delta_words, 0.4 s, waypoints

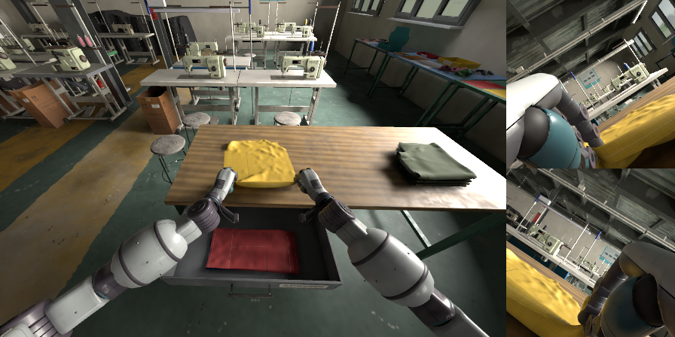R 205 582 503, -12 74 66, -13 -67 73, 0, tips 18 52 152, 30 60 154, 3 60 154. L -92 580 504, 14 74 66, -14 68 -72, 0, tips 18 -53 150, 32 -64 153, 5 -69 155. Base. Head 0 45. Camera 1472, 0 71 71, 100 0 0

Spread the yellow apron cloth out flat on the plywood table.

R left 1 down 2 near 1 tipaway 0t509534483i498477488m504488493 L down 1 near 2 tipaway 0t508472487i497519490m501513494 B500500500
